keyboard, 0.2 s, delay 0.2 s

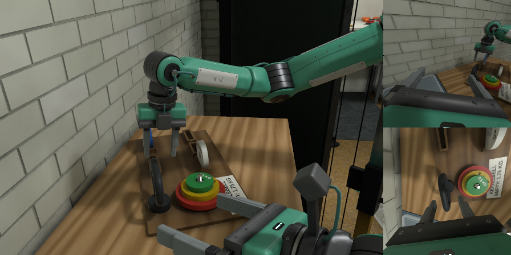R -97 383 689, -12 99 -5, 96 13 24, 55. L -4 278 321, -78 11 61, 62 22 75, 110. Base. Camera 558, -2 42 91, 100 5 0

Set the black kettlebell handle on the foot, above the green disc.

R> a2 f2 s1 l1
